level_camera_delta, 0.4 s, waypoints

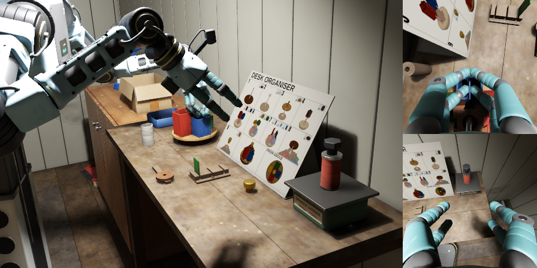R 30 238 827, 65 73 20, 29 0 -96, 69, tips 19 -42 131, 19 43 131, -19 42 131, -19 -42 131. L -21 445 1435, 24 91 -35, -85 2 -53, 0, tips 18 7 130, 19 -6 130, -19 -8 131, -19 8 130. Base. Camera 567, -2 34 94, 100 5 0

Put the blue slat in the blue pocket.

R500500500500500500501t500500500i500500500m500500500r500499500 L491500496500519500500t500498499i500503498m500504498r500496498 B500500500
